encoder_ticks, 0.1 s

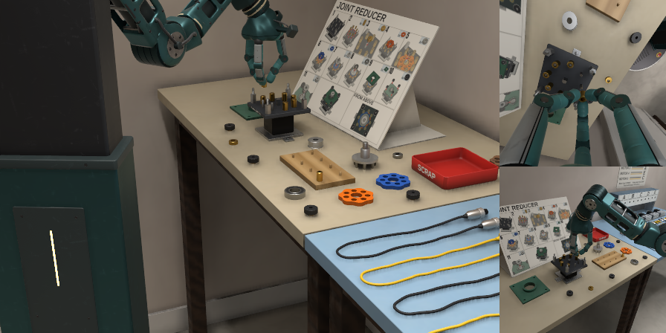R joints 29 30 88 -25 -86 -145, 495 -283 996, -1 0 -100, -35 94 0, 9, tips 0 -13 152, 11 6 152, -11 6 152. Torso joints 779. Base. Camera -1222 -441 1477, 92 11 -38, 10 -99 -3
2377,2387,3054,1765,1068,395,9,0,-13,152,11,6,152,-11,6,152,779,0,0,2048

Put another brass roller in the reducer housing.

2372,2377,3031,1786,1113,384,0,0,-10,151,7,4,150,-7,4,151,779,0,0,2048
